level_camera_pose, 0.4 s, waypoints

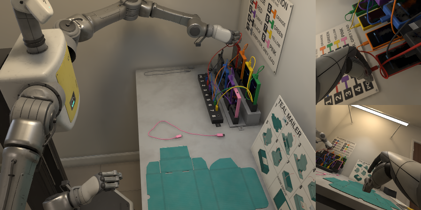R -177 925 663, 82 44 38, 47 -88 2, 9, tips 17 33 122, 18 68 124, 7 47 81, -11 44 71. L 373 749 1379, 81 26 53, -55 3 83, 0, tips 19 -44 123, 19 -58 124, 7 -48 68, -11 -46 61. Base. Camera 1025, -3 65 76, 100 4 0
R456731416582544538547412502009t500500500i500500500m500500500r500500500 L593687595581526553445503583000t500500500i500500500m500500500r500500500 B500500500

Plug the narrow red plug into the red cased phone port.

R456731416582543538547411501009 L593688595581526553445503583000t505465477i508532473r500500501
